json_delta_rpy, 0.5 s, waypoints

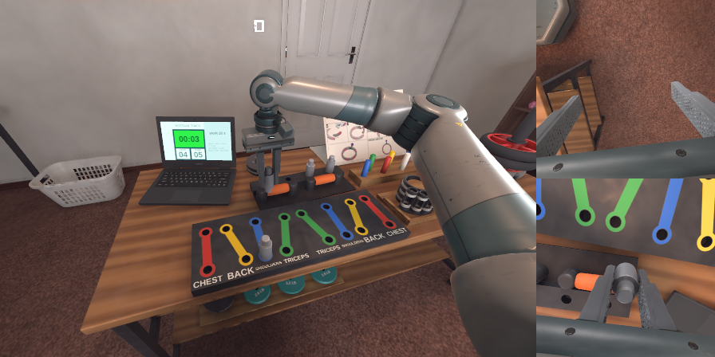R 613 -155 128, 1 -1 -100, -5 100 -1, 31. L 401 571 223, 0 0 -100, 0 100 0, 128. Base. Head -15 36. Camera 138 -22 499, 78 -22 -59, -27 -96 0

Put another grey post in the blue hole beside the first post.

{"right": {"position": {"x": -58.7, "y": 55.5, "z": -39.8}, "rotation": {"roll": 0.3, "pitch": 0.5, "yaw": 0.0}, "grip": 0.16}, "left": {"position": {"x": 0.0, "y": 0.0, "z": -0.1}, "rotation": {"roll": 0.1, "pitch": -0.1, "yaw": 0.0}}, "base": {"forward": 0.0, "left": -0.2, "turn_left": 0.0}}
